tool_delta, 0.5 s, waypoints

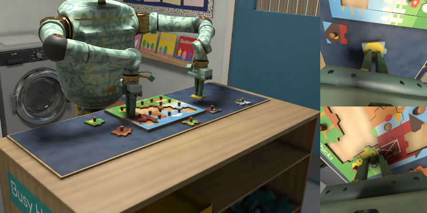R -104 522 1403, 0 100 0, 50 0 -86, 29. L 188 501 1598, 0 100 0, -60 0 80, 11. Base. Camera 560, 1 34 94, 100 -3 0

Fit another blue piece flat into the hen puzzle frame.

R488499464500500497500 L540478476500500446489 B500500500
